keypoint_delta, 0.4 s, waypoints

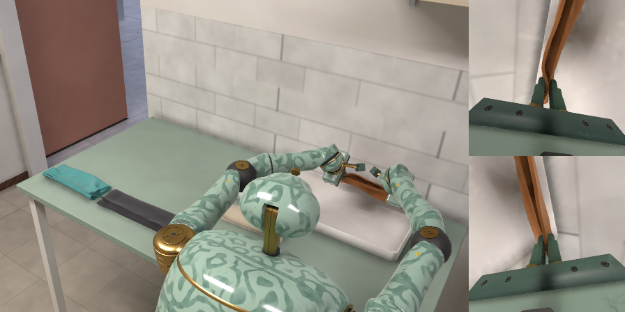R 567 875 1276, 41 68 60, 39 -73 56, 7. L 391 872 1392, 40 68 62, -39 73 -56, 11. Base. Camera 972, 1 50 87, 100 -2 0

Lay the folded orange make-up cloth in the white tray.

R516523523506489509502494503 L515522523506491510502496503 B500499500
